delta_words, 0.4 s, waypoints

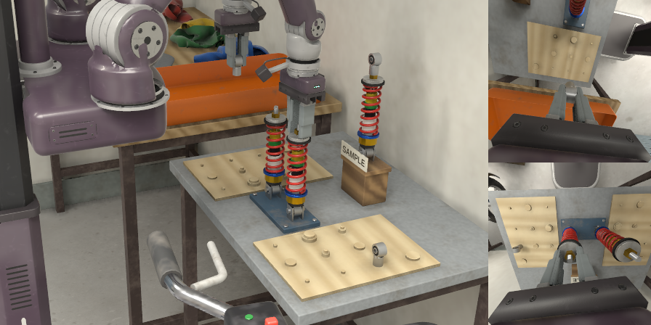R 124 622 1487, -1 100 0, -55 0 84, 27. L -11 563 1760, 0 100 0, -92 0 -40, 18. Base. Camera 840, 1 43 90, 100 -1 0

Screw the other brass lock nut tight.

R right 0 tipaway 1 ccw 53 L up 1 tipaway 0 close 18
